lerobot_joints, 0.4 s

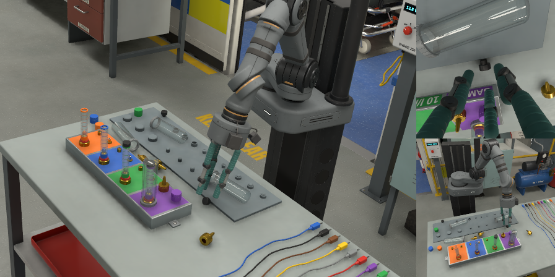R joints -72 43 26 115 -21 25 -5, 486 329 50, 30 6 -95, -63 76 -15, 38. Torso joints 693. Base. Camera 1232 1496 990, -46 -74 -50, -87 48 9
{"j1.pos": -72.3, "j2.pos": 43.0, "j3.pos": 26.4, "j4.pos": 115.3, "j5.pos": -21.4, "j6.pos": 25.2, "j7.pos": -5.0, "grip.pos": 30, "t1.pos": 693.4, "forward.pos": 0.0, "left.pos": 0.0, "turn_left.pos": 0.0}

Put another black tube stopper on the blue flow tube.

{"j1.pos": -72.5, "j2.pos": 43.3, "j3.pos": 27.2, "j4.pos": 115.3, "j5.pos": -21.5, "j6.pos": 24.2, "j7.pos": -4.4, "grip.pos": 30, "t1.pos": 693.3, "forward.pos": 0.0, "left.pos": 0.1, "turn_left.pos": 0.0}
